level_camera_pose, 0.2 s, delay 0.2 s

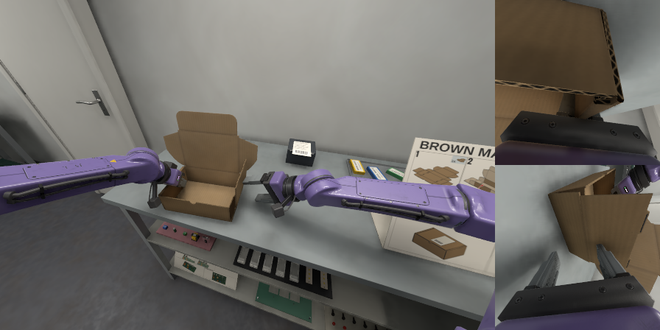R 21 385 381, -74 49 46, -50 -86 11, 70. L -253 428 457, 10 82 56, -98 -3 21, 14. Base. Camera 455, 0 60 80, 100 0 0
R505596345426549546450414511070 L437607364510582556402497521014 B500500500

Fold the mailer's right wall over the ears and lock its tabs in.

R495594349434554552444418512070 L437607365507582557403494522007
